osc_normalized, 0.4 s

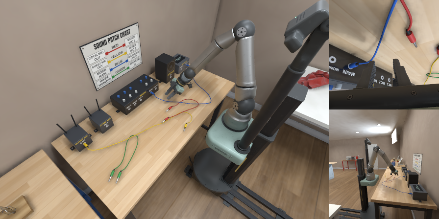R 491 121 77, 40 50 -77, -84 53 -9, 33. Base. Camera -26 799 878, 42 -52 -74, -77 -63 1

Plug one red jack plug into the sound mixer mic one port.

[-0.128, 0.048, -0.048, -0.070, 0.064, 0.444, 0.40, 0.000, 0.000, 0.000]
